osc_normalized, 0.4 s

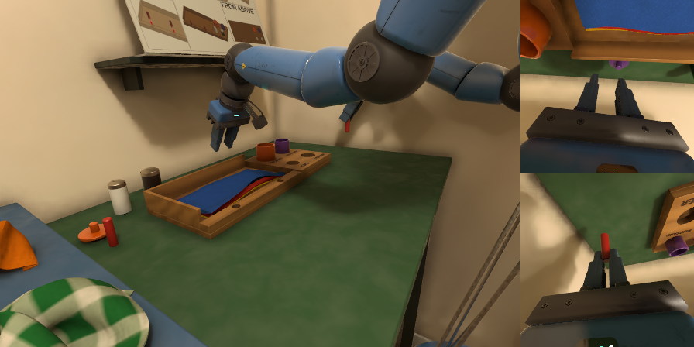R 498 -330 117, 52 -4 -85, 8 100 0, 13. L 689 37 94, 53 -12 -84, 21 98 -1, 31. Base. Camera 170 531 249, 59 -74 -33, -79 -61 -6

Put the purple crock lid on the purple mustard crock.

[0.000, 0.000, 0.000, 0.000, 0.000, 0.000, 0.84, 0.144, 0.084, -0.192, 0.008, -0.003, 0.004, 0.35, 0.000, 0.000, 0.000]
